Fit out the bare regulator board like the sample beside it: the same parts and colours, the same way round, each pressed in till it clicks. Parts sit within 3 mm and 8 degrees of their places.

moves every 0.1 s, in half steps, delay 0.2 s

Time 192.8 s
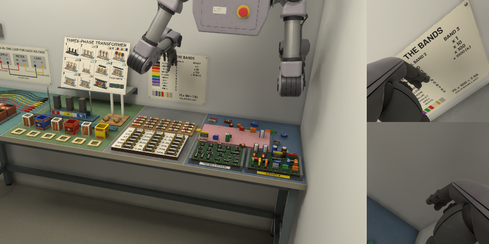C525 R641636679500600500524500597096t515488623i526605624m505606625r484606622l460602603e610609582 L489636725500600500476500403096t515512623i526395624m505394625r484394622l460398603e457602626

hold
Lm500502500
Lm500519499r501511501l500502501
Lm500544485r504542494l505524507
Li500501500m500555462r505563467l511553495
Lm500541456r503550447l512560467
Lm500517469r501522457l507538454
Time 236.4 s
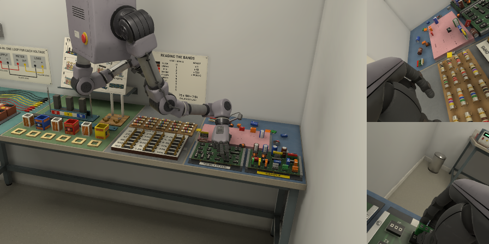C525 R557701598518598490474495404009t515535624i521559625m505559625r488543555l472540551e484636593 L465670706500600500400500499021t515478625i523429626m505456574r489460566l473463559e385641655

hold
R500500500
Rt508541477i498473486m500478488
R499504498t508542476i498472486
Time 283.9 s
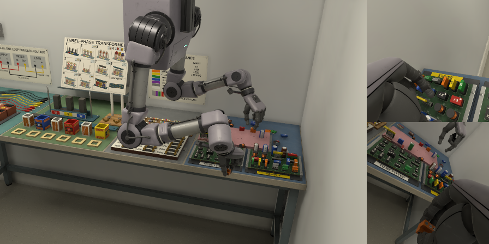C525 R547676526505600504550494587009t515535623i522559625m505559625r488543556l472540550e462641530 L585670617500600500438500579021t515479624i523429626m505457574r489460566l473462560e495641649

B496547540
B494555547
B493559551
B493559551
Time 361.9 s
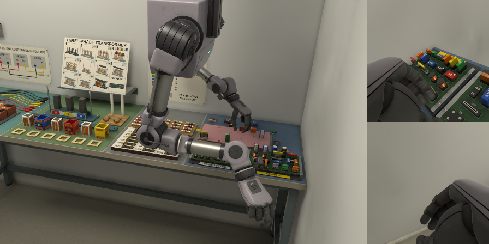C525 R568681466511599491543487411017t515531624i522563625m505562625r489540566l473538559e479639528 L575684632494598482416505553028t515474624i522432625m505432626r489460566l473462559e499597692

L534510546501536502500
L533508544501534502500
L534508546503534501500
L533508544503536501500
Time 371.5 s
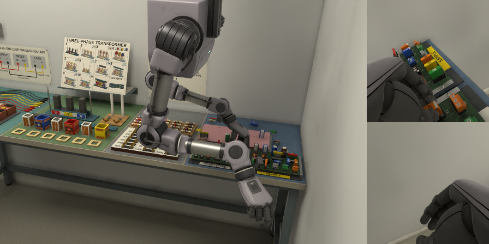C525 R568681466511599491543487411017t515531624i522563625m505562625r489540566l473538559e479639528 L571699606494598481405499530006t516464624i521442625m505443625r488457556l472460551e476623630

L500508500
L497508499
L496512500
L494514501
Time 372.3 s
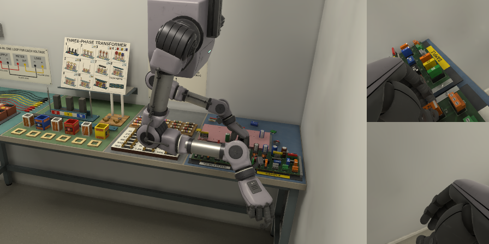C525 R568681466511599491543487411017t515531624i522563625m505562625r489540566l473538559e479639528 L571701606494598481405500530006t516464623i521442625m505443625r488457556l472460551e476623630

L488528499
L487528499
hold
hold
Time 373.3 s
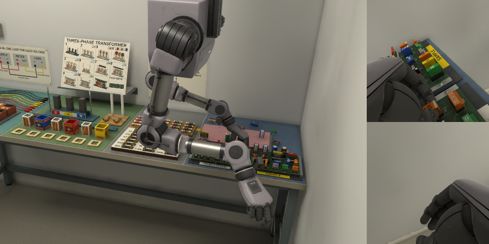C525 R568682467511599491543487411017t515531624i522563625m505562625r489540566l473538559e479639528 L571702606495598481405501530006t515464623i521442625m505443625r488457556l472460551e476624630

Lt500500499i500499500m500500499
Lt500500499m500499500
L500502500t500500499i500499500
Li500499500m500499500
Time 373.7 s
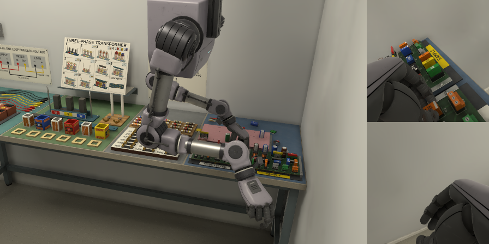C525 R568681466511599491543487411017t515531624i522563625m505562625r489540566l473538559e479639528 L571701606494598481405500530009t515466624i521441625m505442625r488457556l472460551e477624630

Lt500501500i500497500m500497500
Lt500502500i500497500m500496500
L500498500t500502500m500497500
L500492500i500499500m500499500
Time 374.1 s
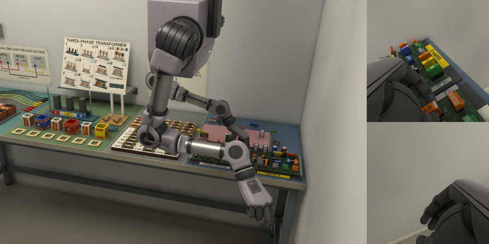C525 R568681466511599491543487411017t515531624i522563625m505562625r489540566l473538559e479639528 L571701606494598481405499530013t515467623i522439625m505440625r488457556l472460551e477624630

L500484500t500501501r500502504l500502504
L500472500m500499500r500501505l501503505
L500460500r500501505l501502506
L500448500r500501505l500501505
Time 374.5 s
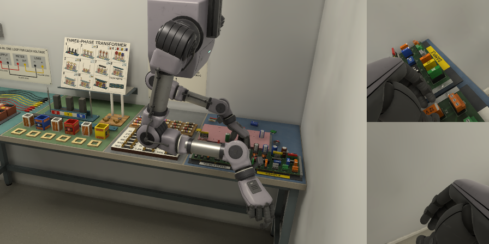C525 R568681466511599491543487411017t515531624i522563625m505562625r489540566l473538559e479639528 L571699606494598482405499530017t515469624i522437625m505438625r488458558l473461553e476623630

L500442500r500501505
L500440500r500501504l500500502
L500444500
L500466500
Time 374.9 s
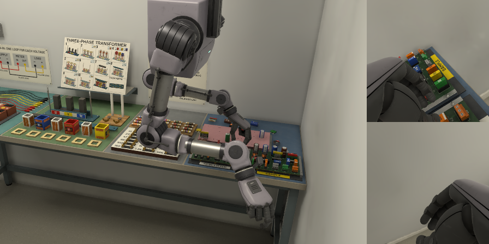C525 R568681466511599491543487411017t515531624i522563625m505562625r489540566l473538559e479639528 L571687606494598482405499530018t515470624i522437625m505437625r489459565l473463559e473621628

L500488500
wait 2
Rt500499501i500502501
Rt500490502i501512503m500493494
Rt500475503i502527503m500482476
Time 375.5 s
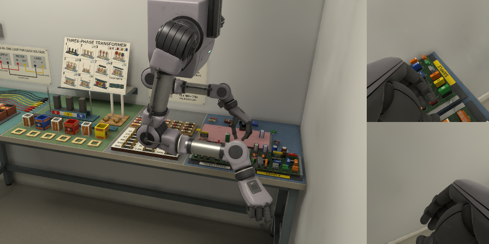C525 R568681466511599491543487411017t515531624i522563625m505562625r489540566l473538559e479639528 L571681606494598481405499530018t515470624i522437625m505437625r489460566l473463559e472620627

Rt500464499i503535499m500481459
Rt501467496i503528496m500491459
Rm500500476
Rm500501491
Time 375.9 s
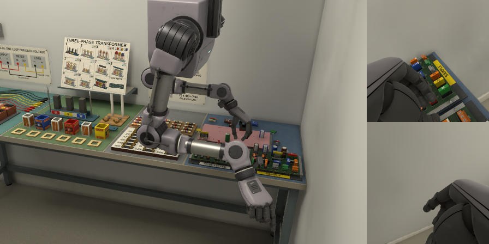C525 R568681466511599491543487411052t515502626i525595627m505542592r489540566l473538559e479639528 L571681606494598481405499530018t515470624i522437625m505437625r489460566l473462559e472620627

Rm500500497
Rt500499500i500501500
hold
R502498505500492500500 L508498499502504499500
R505494515499476503500 L522494495503510497500
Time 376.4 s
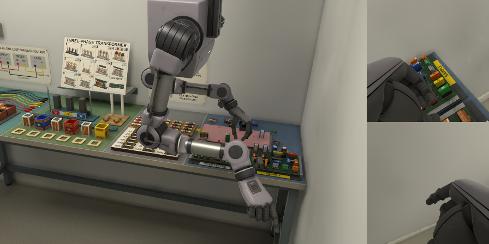C525 R568681466511599491543487411072t515488623i526605624m505544575r489540566l473538559e479639528 L571681606494598481405499530018t515470624i522437625m505437625r489460566l473463559e472620627

R508490523500466504500 L532490492503514497500
R509488525500462504500 L535488491504516498500
R509488525500462504500 L535488491505516496500
R509490525502462504500 L535488491505514496500
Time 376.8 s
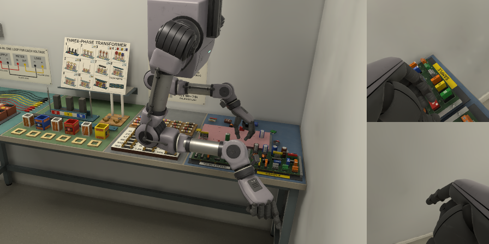C525 R569680469510599493556488418072t515488623i526605625m505544575r489540566l473538559e477639529 L575680605494598483407500536018t515470624i522437625m505437625r489460566l473462559e476623628

R509490525502462504500 L533490492504516498500
R509490525500460504500 L535490491504516498500
R509490525500462504500 L535490491505516496500
R509490525502462504500 L534490489505516496500
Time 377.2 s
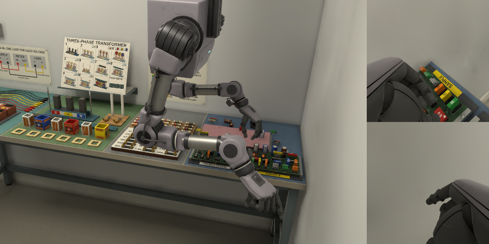C525 R571678475509599495577490438072t515488623i526605625m505544575r489540566l473538559e476638529 L582678603494599487412501547018t515470624i522437625m505437625r489460566l473463559e484629629

R509488525501460502500 L535490491503516497500
R509488525500460504500 L535488491504516498500
R507490525500462504500 L532488494505516498500
R511490524502462504500 L535488491505516496500
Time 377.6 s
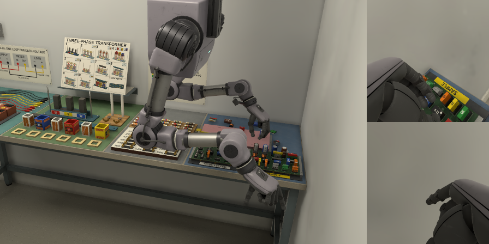C525 R573676480507600497592492463072t515488623i526605625m505544575r489540566l473538559e475639526 L590676601496599491418502557018t515470624i522437625m505437625r489460566l473462559e493634630

R509490525502462504500 L533490492503516497500
R509488525500462504500 L533490492503514497500
R510488526500462504500 L535490491505516496500
R509490525502464504500 L535490491505516498500
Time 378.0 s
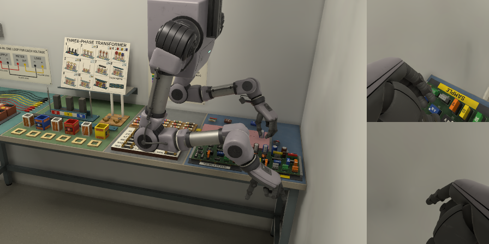C525 R575674486505600499599495490072t515488623i526605625m505544575r489540566l473538559e477640522 L597673599497600495425501567018t515470624i522437625m505437625r489460566l473462559e503638630

R509490525502462504500 L533488492504516498500
R509490525502462504500 L533488492503516497500
R508492518502472504500 L525492493503512497500
R504496509501486502500 L511496495
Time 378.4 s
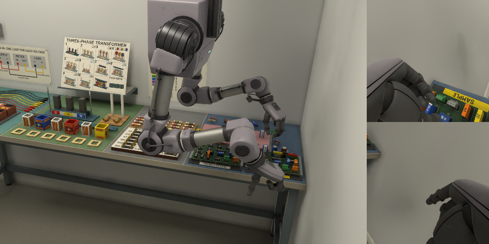C525 R576671491502600500598498519072t515488623i526605625m505544575r489540566l473538559e482641518 L605671598499600498434501575018t515470624i522437625m505437625r489460566l473463559e513640630

hold
L498502501
hold
hold
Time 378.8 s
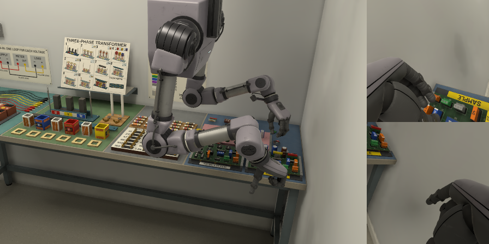C525 R577670494500600500595500532072t515488623i526605625m505544575r489540566l473538559e485641516 L608670597500600499438501578018t515470624i522437625m505437625r489460566l473463559e518641629

B498502505
B493506513
B488510524
B482515535
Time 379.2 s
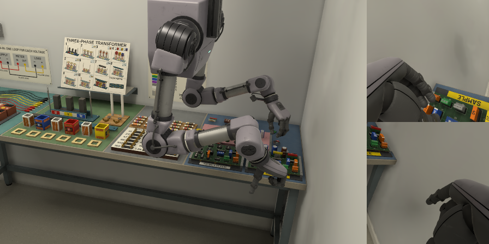C525 R578670494500600500595500532072t515488623i526605625m505544575r489540566l473538559e485641517 L608670597500600499438501578018t515470624i522437625m505437625r489460566l473462559e517641629

B477519545
B473522552
B469525559
B465528566
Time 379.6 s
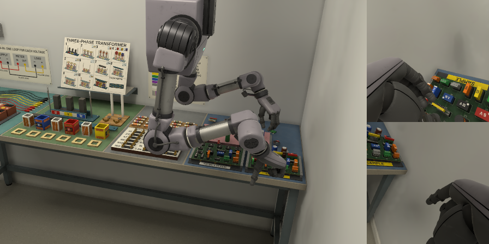C525 R580670510500600500591500541072t515488623i526605625m505544575r489540566l473538559e485641523 L599670615500600499430501572018t515470624i522437625m505437625r489460566l473462559e506641638

B462530574
B460531577
B459532578
B457533581
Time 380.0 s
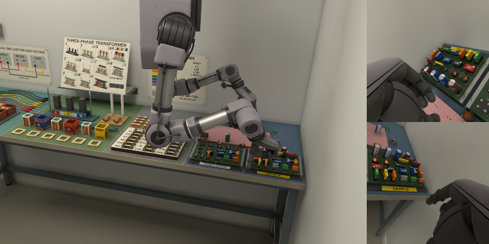C525 R579670541500600500581500558072t515488623i526605625m505544575r489540566l473538559e484641535 L578670648501600499417501556018t515470624i522437625m505437625r489460566l473462559e482641653

B457533581
B458533580
B461531575
B463529571
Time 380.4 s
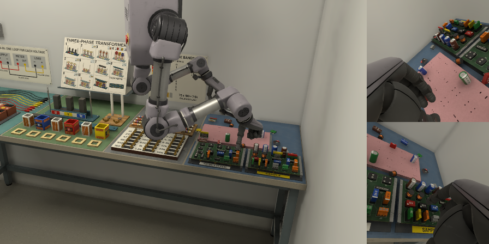C525 R570670578500600500565500576072t515488623i526605625m505544575r489540566l473538559e479641549 L543670682501600499406501535018t515470624i522437625m505437625r489460566l473462559e449641663

B466527566
L499500498501500502500 B469524559
B474521550
B478518543
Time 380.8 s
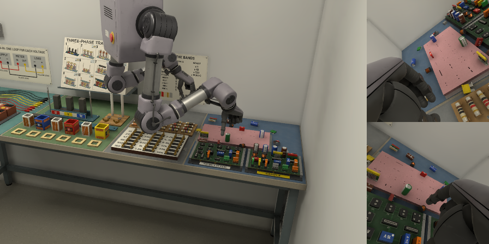C525 R557670605500600500549500587072t515488623i526605625m505544575r489540566l473538559e472641561 L510670702501600499401501516018t515470624i522437625m505437625r489460566l473462559e418641665

B484514532
B489509522
B494505512
hold
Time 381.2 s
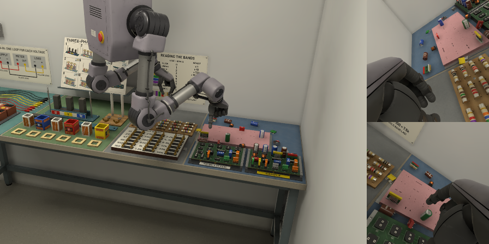C525 R542670625500600500535500594072t515488623i526605625m505544575r489540566l473538559e466641567 L481670713500600500400500501018t515470624i522437625m505437625r489460566l473462559e400641663

hold
hold
hold
hold
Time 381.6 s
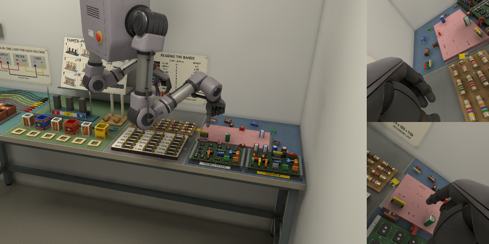C525 R540670627500600500533500594072t515488623i526605625m505544575r489540566l473538559e465641567 L477670714500600500400500499018t515470624i522437625m505437625r489460566l473462559e397641663

hold
hold
R507510506498486501500t500505501i500496501
R514520511497470503500t499509501i499493501
R519522513495464504500t500512501i499490501
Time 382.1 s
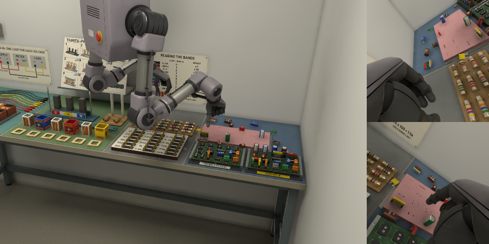C525 R540670627500600500533500594072t515488623i526605625m505544575r489540566l473538559e465641567 L477670714500600500400500499018t515470624i522437625m505437625r489460566l473462559e397641663

R518522512496464506500t500511500i499490500
R515522513496464506500t500511500i499490500
R516522512497466503500t500511500i499490500
R517524514497466503500t500511500i499490500
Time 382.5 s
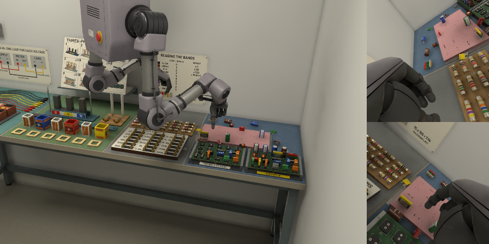C525 R543675629497600497509503600054t515500624i525594626m505544575r489540566l473538559e476642568 L477670714500600500400500499018t515470624i522437625m505437625r489460566l473462559e397641662

R517524514496466506500t500511500i499490500
R517524514495464504500t500511500i499489500
R517522514495464504500t500509500i499489500
R515522515495466504500t500507500i499489500
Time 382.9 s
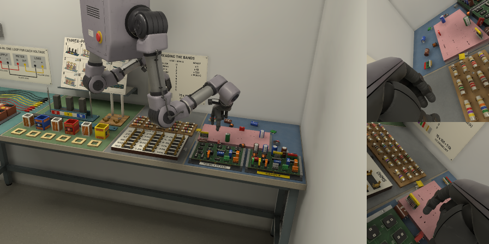C525 R546680632495600493484506598034t515513624i524581626m505544575r489540566l473538559e487641573 L477670714500600500400500499018t515470624i522437625m505437625r489460566l473462559e397641662

R515524515497464503500t500507500i500494500
R515524515497464503500t500502500i500495500
R515522513495466504500t500503500
R516522512495466504500i500496499
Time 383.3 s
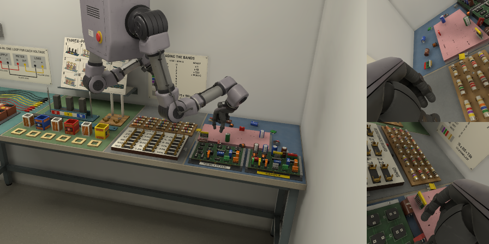C525 R550685635494599489457507590018t515523624i522568626m505544575r489540566l473538559e496639583 L477670714500600500400500499018t515470624i522437625m505437625r489460566l473462559e397641662

R516522512495466504500t500510498i499489497m500500498r500501498l500500499
R515524515495464504500t500501500i500501500m500500499r500501500l500500501
R515524515495464504500r500500501l500500501
R515522513495466504500t500497501m500500501
